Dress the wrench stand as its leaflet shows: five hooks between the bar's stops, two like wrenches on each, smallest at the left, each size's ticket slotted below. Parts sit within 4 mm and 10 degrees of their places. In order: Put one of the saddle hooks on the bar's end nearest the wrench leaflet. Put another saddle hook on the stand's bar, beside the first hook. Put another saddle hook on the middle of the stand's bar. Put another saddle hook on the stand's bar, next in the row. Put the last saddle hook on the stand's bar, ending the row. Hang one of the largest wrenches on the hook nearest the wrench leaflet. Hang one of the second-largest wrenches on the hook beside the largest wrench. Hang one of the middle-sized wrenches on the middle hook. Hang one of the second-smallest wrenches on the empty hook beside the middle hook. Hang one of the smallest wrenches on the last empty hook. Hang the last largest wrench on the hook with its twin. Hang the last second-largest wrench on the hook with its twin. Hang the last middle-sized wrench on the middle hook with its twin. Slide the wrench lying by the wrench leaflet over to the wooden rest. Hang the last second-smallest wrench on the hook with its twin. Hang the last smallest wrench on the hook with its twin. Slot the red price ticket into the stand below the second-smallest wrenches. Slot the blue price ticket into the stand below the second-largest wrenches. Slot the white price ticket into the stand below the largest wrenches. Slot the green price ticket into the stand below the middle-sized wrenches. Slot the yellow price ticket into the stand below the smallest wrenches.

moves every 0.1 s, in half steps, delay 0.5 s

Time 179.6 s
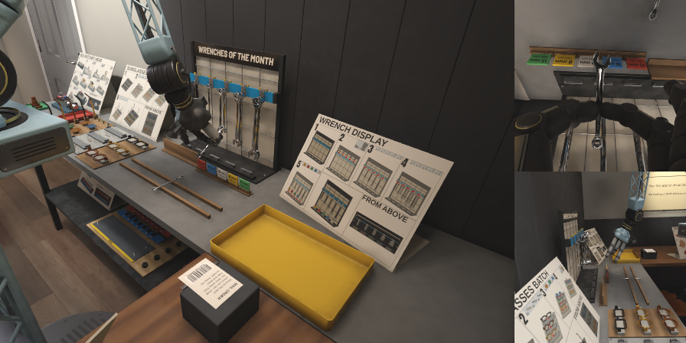C529 R461607497535583544423498564000t500487658i530595676m500509660r470595676e394443480

R473496562531498474500
R477502559533498474500e471598588
R481506559533498474500
R481508561533496474500
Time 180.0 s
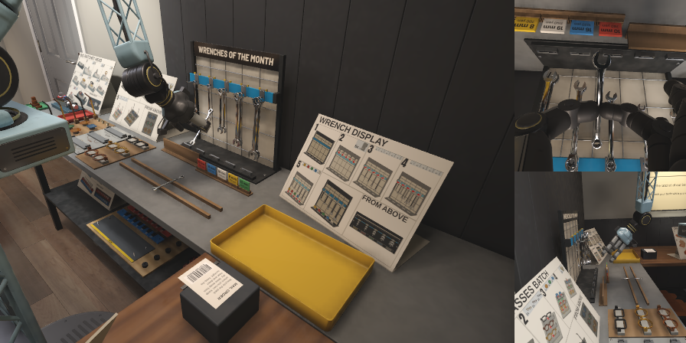C529 R453601512548565559423499564000t500487658i530595676m500509660r470595676e382450493

R483506559533496476500
R485508558533498476500
R489508558530498478500
R499508557522498483500
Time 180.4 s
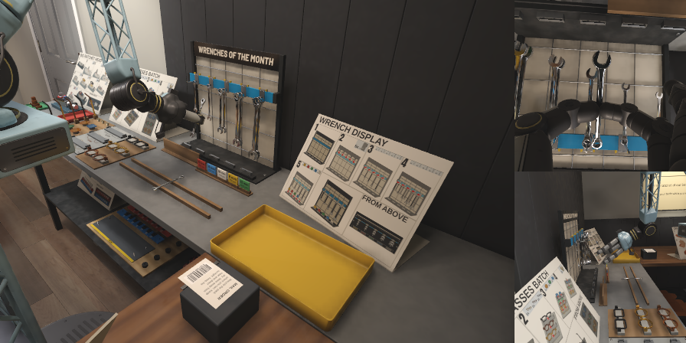C529 R448600525558541571423500563000t500487657i530595676m500509660r470595676e375467509

R507504541515498490500
R504502520507498495500
hold
R500500500
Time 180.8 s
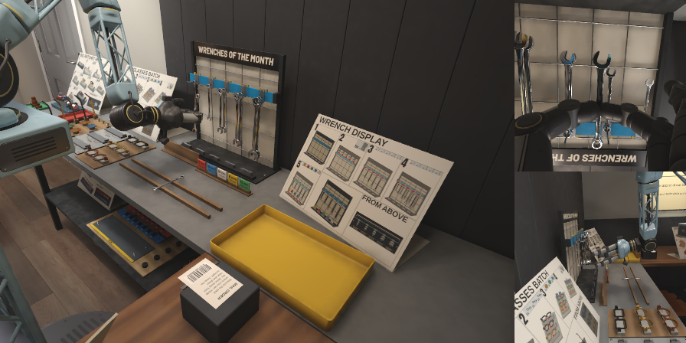C529 R445600537562514577422500563000t500487657i530595676m500509660r470595676e372486520

hold
hold
Ri500506497m500494497r500505498
Rm500496498r500506497
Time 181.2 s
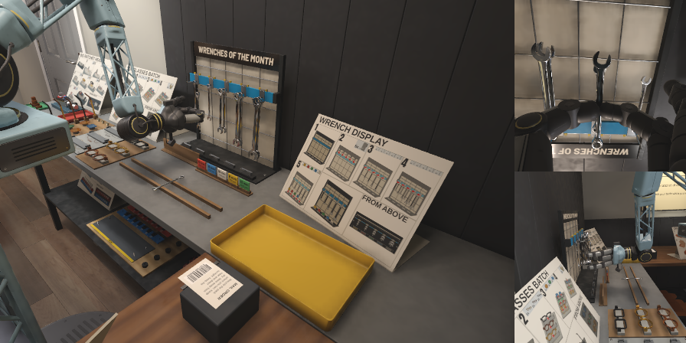C529 R446600544562504579421500562000t500487657i530595676m500509660r470595676e372491522

Ri500506497r500506497
Ri500506497r500506497
Ri500506497m500495498r500506497
Ri500506497r500506497
